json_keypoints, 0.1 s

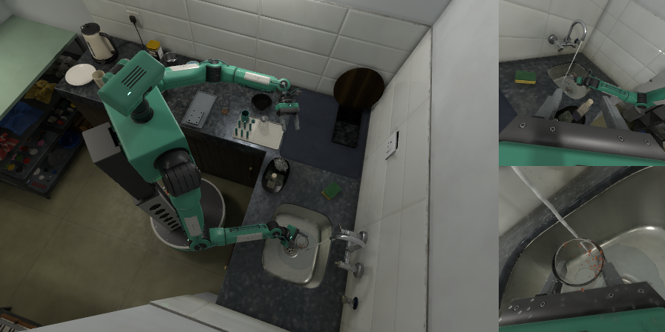R 485 -649 807, 61 -59 -52, -79 -51 -34, 59. L 645 -177 1174, -32 -88 -35, -93 22 30, 69. Base. Camera 79 -659 2223, 24 35 -91, 86 -51 4
{"right": {"points": [412.0, -577.2, 869.4, 516.4, -628.3, 820.0, 454.1, -668.8, 793.3]}, "left": {"points": [683.4, -71.2, 1215.1, 603.9, -167.4, 1186.8, 686.5, -186.7, 1160.3]}, "base": [0.0, 0.0, 0.000]}

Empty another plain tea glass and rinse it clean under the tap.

{"right": {"points": [429.4, -599.9, 859.8, 528.2, -650.8, 802.7, 474.2, -691.6, 787.8]}, "left": {"points": [683.6, -71.1, 1215.0, 604.1, -167.3, 1186.7, 686.7, -186.7, 1160.2]}}
